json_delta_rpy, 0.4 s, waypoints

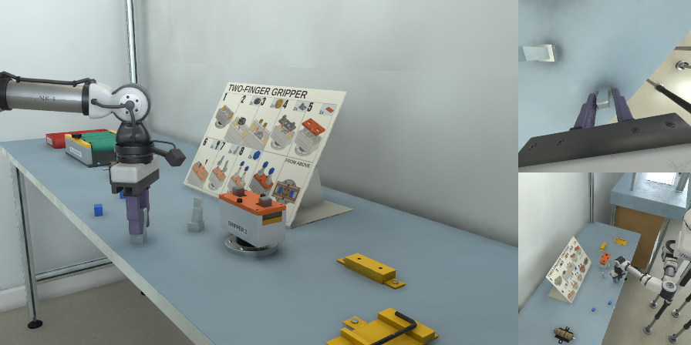R 569 234 834, 0 0 -100, -68 -73 0, 29. Base. Camera 263 -594 1141, 55 80 -24, 82 -57 0

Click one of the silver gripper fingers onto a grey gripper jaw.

{"arm": {"position": {"x": 0.0, "y": 0.2, "z": 0.2}, "grip": 0.00}, "base": {"forward": 0.0, "left": -0.1, "turn_left": 0.0}}
